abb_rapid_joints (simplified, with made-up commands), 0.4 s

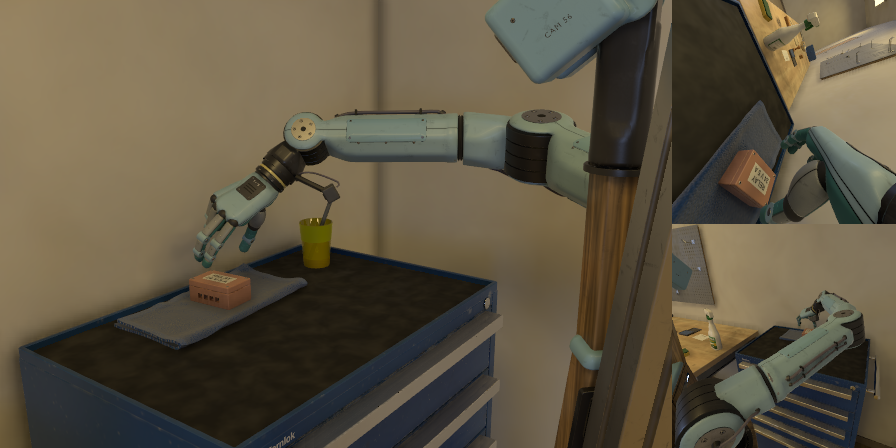R joints -10 78 83 64 -44 50 -86, 725 552 103, 29 40 -87, -74 67 6, 82, tips 15 -2 124, 24 95 125, 7 95 125, -10 40 66, -21 39 60. Torso joints 698. Camera -412 508 449, 96 -12 -26, -13 -99 -1
MoveAbsJ [-10.4,78.0,83.0,63.7,-43.9,50.4,-86.1], v10, fine, tool0;
g_MoveTo 82.1;
Set_thumb [14.7,-2.0,124.4];
Set_index [24.0,94.9,125.4];
Set_middle [6.5,95.4,125.3];
Set_ring [-9.5,40.4,66.3];
Set_little [-21.1,39.0,59.9];
Set_torso [698.5];

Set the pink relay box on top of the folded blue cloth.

MoveAbsJ [-4.1,72.5,85.3,74.9,-43.8,48.8,-79.6], v200, fine, tool0;
g_MoveTo 82.6;
Set_thumb [14.8,-2.1,124.5];
Set_index [24.0,94.6,125.4];
Set_middle [6.5,95.6,125.3];
Set_ring [-9.6,40.5,66.4];
Set_little [-21.3,39.4,59.4];
